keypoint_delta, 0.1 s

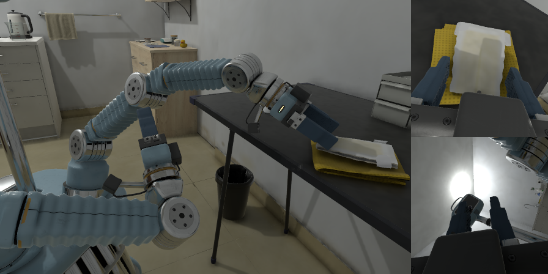R -122 194 513, -33 -55 77, -7 83 56, 30. L 259 211 494, 79 47 -39, -44 0 -90, 80. Camera 1104, 1 41 91, 100 -1 0

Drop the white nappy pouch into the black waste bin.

R500500500500500500500500500 L498498501500499501500499501
